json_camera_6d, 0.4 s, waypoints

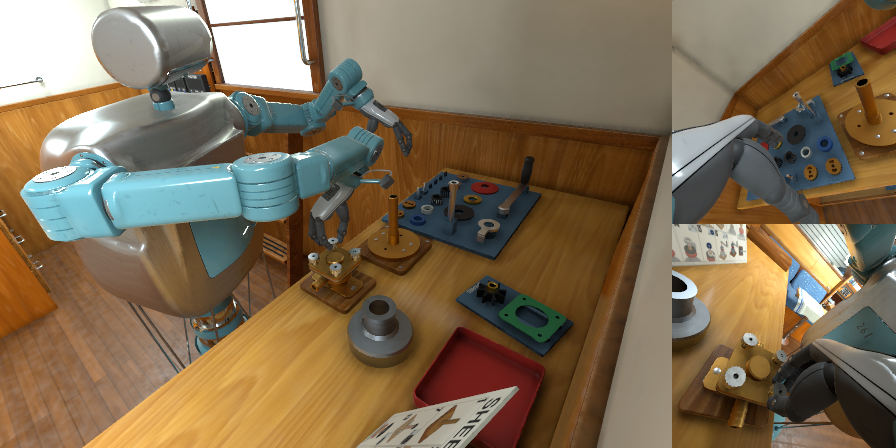R -8 39 791, 9 83 54, -88 33 -35, 15, tips 15 30 124, 24 60 126, 5 60 124. L 137 -204 959, 9 84 54, -94 -9 31, 96, tips 15 12 123, 21 -106 124, 4 -106 125. Base. Camera 1397, -9 -84 -54
{"right": {"position": [-0.008, 0.039, 0.791], "rotation": [0.472, 0.444, -0.762, -0.877, 0.327, -0.352], "gripper": 0.015, "thumb": [0.015, 0.030, 0.124], "index": [0.024, 0.060, 0.126], "middle": [0.005, 0.060, 0.124]}, "left": {"position": [0.137, -0.204, 0.959], "rotation": [-0.313, 0.536, -0.784, -0.945, -0.094, 0.313], "gripper": 0.096, "thumb": [0.015, 0.012, 0.123], "index": [0.021, -0.106, 0.124], "middle": [0.004, -0.106, 0.125]}, "base": [0.000, 0.000, 0.000]}

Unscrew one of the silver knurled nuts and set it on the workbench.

{"right": {"position": [-0.008, 0.039, 0.791], "rotation": [0.983, 0.013, -0.186, -0.162, 0.549, -0.820], "gripper": 0.001, "thumb": [0.018, 0.060, 0.112], "index": [0.021, 0.043, 0.119], "middle": [0.005, 0.048, 0.118]}, "left": {"position": [0.138, -0.204, 0.959], "rotation": [-0.313, 0.535, -0.785, -0.945, -0.094, 0.313], "gripper": 0.096, "thumb": [0.015, 0.012, 0.123], "index": [0.021, -0.106, 0.124], "middle": [0.004, -0.106, 0.125]}, "base": [0.000, 0.000, 0.000]}
